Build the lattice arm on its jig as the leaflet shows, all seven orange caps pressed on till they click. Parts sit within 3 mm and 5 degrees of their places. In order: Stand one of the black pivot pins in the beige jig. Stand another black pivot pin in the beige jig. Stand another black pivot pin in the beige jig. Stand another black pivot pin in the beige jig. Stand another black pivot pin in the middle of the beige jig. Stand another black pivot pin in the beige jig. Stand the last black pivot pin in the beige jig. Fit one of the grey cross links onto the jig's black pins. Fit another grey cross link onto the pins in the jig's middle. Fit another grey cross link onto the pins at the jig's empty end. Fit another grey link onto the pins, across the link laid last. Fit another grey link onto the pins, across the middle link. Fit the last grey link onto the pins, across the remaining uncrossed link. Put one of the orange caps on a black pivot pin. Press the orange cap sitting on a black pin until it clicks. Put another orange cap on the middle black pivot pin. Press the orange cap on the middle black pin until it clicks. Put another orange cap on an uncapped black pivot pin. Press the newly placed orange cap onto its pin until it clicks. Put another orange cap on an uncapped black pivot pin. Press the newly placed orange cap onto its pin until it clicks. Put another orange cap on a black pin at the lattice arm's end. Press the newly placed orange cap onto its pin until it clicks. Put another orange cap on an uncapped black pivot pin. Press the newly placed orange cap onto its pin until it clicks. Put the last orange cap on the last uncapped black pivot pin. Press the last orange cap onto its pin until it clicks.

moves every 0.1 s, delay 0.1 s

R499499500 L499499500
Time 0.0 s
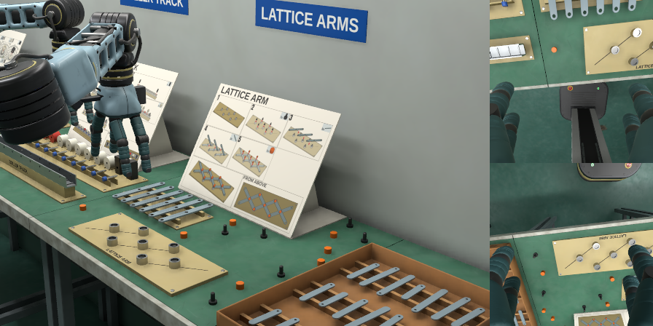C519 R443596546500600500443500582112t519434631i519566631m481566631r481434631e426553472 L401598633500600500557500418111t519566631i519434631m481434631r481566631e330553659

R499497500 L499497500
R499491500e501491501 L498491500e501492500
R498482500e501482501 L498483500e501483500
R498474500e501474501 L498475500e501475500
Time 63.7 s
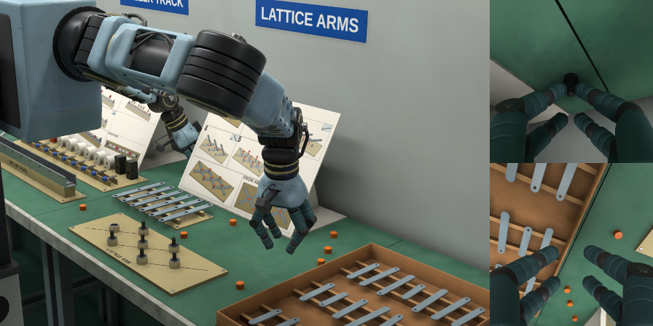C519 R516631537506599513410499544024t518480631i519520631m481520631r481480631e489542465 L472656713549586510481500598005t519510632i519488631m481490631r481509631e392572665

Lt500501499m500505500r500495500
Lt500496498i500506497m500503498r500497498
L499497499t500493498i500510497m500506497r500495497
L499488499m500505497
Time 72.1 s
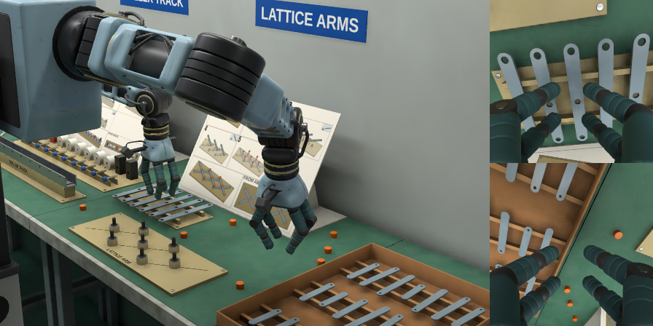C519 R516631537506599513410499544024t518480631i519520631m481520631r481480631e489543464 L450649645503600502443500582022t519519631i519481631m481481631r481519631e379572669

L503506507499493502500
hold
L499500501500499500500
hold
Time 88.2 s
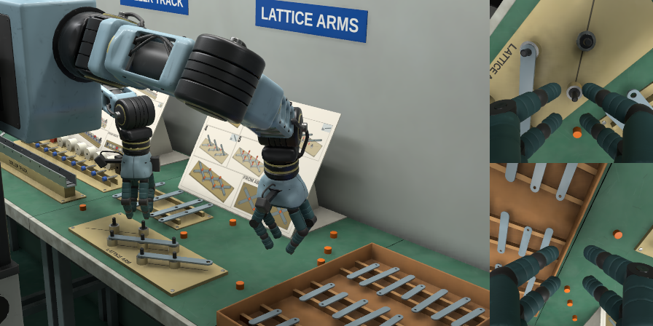C519 R516631537506599513410499544024t518480631i519520631m481520631r481480631e489543464 L441647610501600499503501600020t519518630i519482630m481482630r481517630e391576664

L492502559501479501500m500498501e463484518
L492501560501479500500
L492501560501479500500
L491502560500479500500
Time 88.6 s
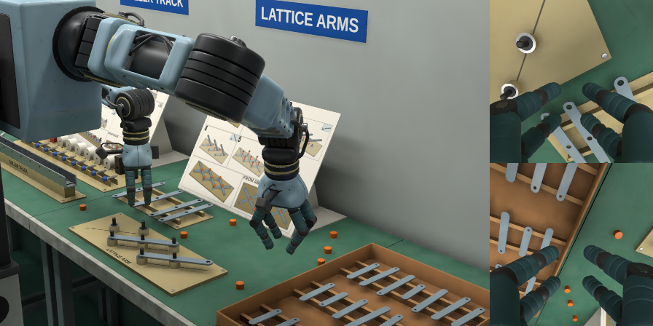C519 R516631536506599513410499544024t518480631i519520631m481520631r481480631e489543464 L437647634500600500473500596021t519519631i519482631m481481631r481518631e374570671

L491502559500479500500
L492502559501479500500
L492502559501479500500
L492503557501480500500
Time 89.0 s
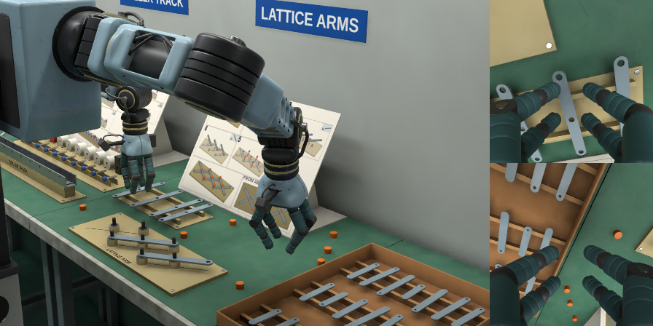C519 R516631537506599513410499544024t518480631i519520631m481520631r481480631e489543464 L434648656500600500449500586021t519519631i519481631m481481631r481519631e364566672

L494505548501483500500
L495507535501488500500
L497505520501493500500
L498502508
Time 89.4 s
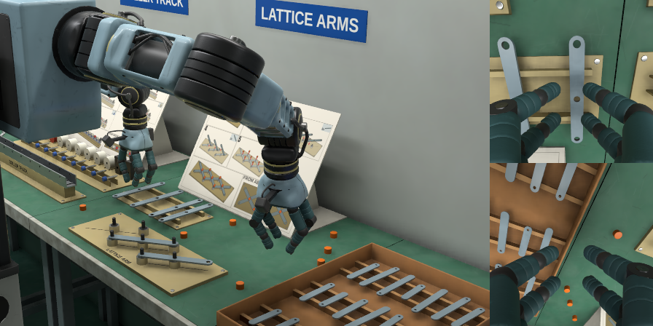C519 R516631537506599513410499544024t518480631i519520631m481520631r481480631e489543464 L431651670500600500435500576021t519519631i519481631m481481631r481519631e361565672

hold
hold
hold
hold
L499506500e502500500
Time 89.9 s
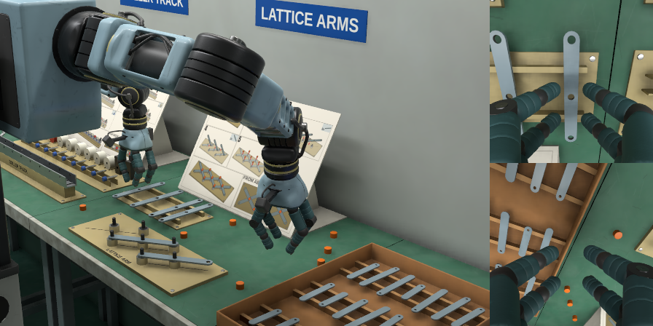C519 R516631537506599513410499544024t518480631i519520631m481520631r481480631e489543464 L431651670500600500434499575021t519519631i519481631m481481631r481519631e361565672

L500512500e505501500
L500516500
L500516499
L499510499500500499500
